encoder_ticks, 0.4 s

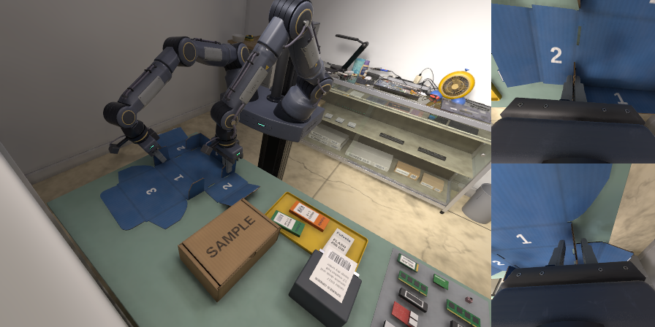R joints -6 80 -9 36 -5 90 16, 582 -127 856, -42 6 -91, -13 -99 0, 30. L joints -22 54 -16 95 -9 43 11, 466 111 866, -11 2 -99, -13 -99 0, 2. Torso joints 567. Base. Camera 959 497 1405, -66 -42 -63, -60 80 10
1977,2956,1949,2459,1989,3074,2227,30,1799,2662,1863,3131,1946,2535,2178,2,567,0,0,2048

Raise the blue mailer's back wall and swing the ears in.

1982,2978,1948,2409,1988,3099,2223,14,1816,2698,1873,3064,1959,2624,2165,0,567,0,0,2048
